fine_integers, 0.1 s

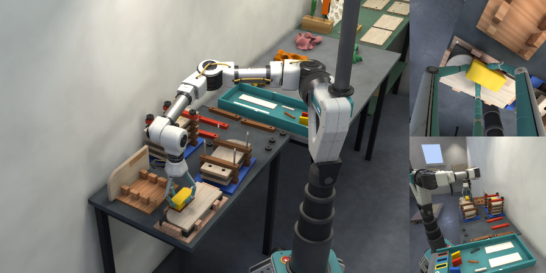R 569 40 78, -1 -1 -100, -62 -78 1, 47, tips 0 -27 197, 27 16 198, -27 16 199. Base. Camera 625 1570 1437, -8 -82 -57, -99 10 0
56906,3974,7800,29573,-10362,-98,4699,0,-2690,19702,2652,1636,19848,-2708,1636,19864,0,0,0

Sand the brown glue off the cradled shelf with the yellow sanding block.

54154,422,7283,29666,-10366,-63,3213,0,806,18493,-2926,-1102,17061,2857,-1118,17076,0,0,0
